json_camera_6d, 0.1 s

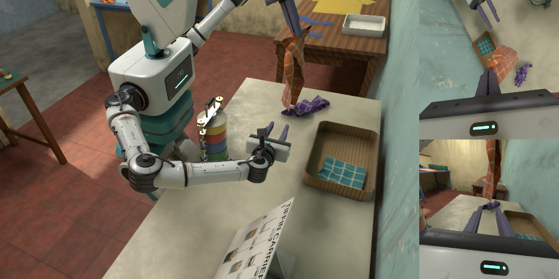R 240 -42 1008, 42 -48 77, 91 24 -35, 40. L 292 -358 975, 40 87 29, -56 -2 83, 3. Base. Camera 855, -6 -75 -66
{"right": {"position": [0.240, -0.042, 1.008], "rotation": [0.011, -0.842, -0.539, 0.906, 0.236, -0.351], "gripper": 0.040}, "left": {"position": [0.292, -0.358, 0.975], "rotation": [-0.727, 0.494, -0.477, -0.556, -0.016, 0.831], "gripper": 0.003}, "base": [0.000, 0.000, 0.000]}

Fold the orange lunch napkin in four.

{"right": {"position": [0.240, -0.042, 1.008], "rotation": [0.011, -0.842, -0.539, 0.906, 0.236, -0.352], "gripper": 0.040}, "left": {"position": [0.292, -0.358, 0.975], "rotation": [-0.727, 0.494, -0.476, -0.555, -0.016, 0.831], "gripper": 0.000}, "base": [0.000, 0.000, 0.000]}
